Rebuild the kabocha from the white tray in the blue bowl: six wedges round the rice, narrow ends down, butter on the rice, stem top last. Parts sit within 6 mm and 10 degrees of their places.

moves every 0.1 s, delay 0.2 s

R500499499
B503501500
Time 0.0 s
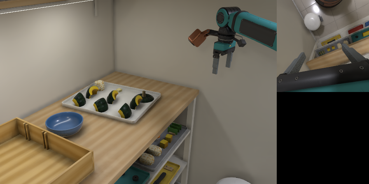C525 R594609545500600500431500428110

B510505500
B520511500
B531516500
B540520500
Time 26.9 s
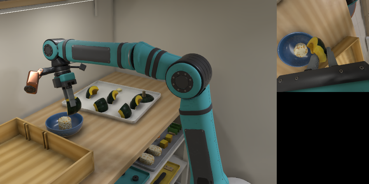C525 R433632498524592469558461428023

hold
hold
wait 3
R502499501
hold
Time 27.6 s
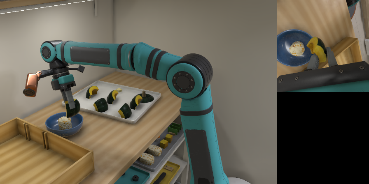C525 R433632496525592470560461430023

hold
hold
hold
R501504501499501500509
R500511502499502499500
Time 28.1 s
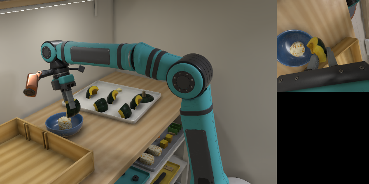C525 R433633496525592470560461430023

R498521503498503498500
R497528504498503498500
R496532505
R495531505
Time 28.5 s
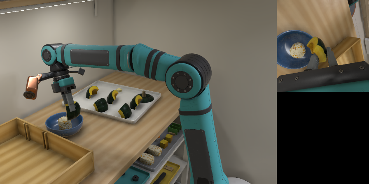C525 R432637497526591468558459429024

R496527505
R496522504
R498518503
R499515502
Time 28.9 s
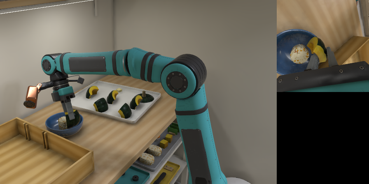C525 R430647499526591467556458429024

R500513501
R500510501
R501506500
hold
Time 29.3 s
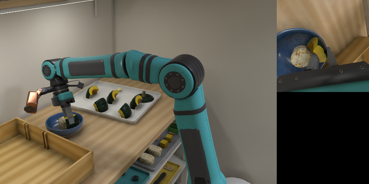C525 R430653499526591467556458429024

hold
hold
R501499500500500500510
R501499500500500500508
hold
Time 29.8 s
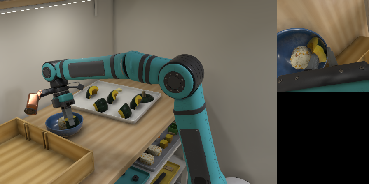C525 R430654499526591467556458429024

hold
R501498500
R500494501501500501500
R498488503502500502500
R496478506504500504500
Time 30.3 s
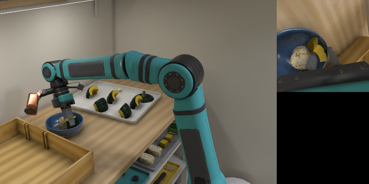C525 R430654499526591467556458429032

R494469509505500506500
R494463512505501505500
R496463515505501503500
R503472528504501499500
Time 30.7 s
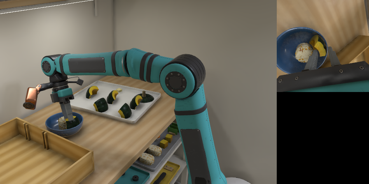C525 R428647501522593471558463427032

R510484542505501495500
R519496560505502491500
R525504572506503488508
R529507579506503487500
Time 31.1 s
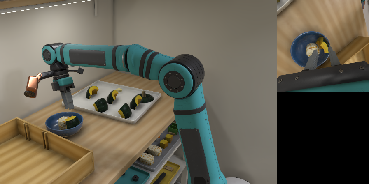C525 R429639511523594475557467425032

R531509581506503486500
R531511580505503486500
R530515575505504486500
R527520560504503488500
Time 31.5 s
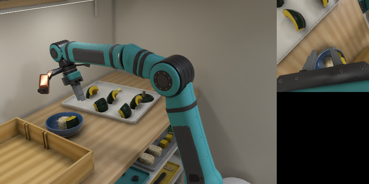C525 R437641536535591480549464421040

R524523542503502491500
R519522522502501494500
R514517509
R508510502
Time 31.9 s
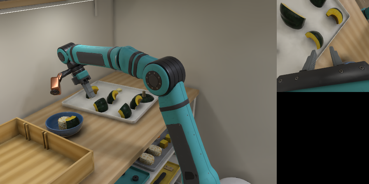C525 R446648554545587481541461418040

hold
hold
hold
hold
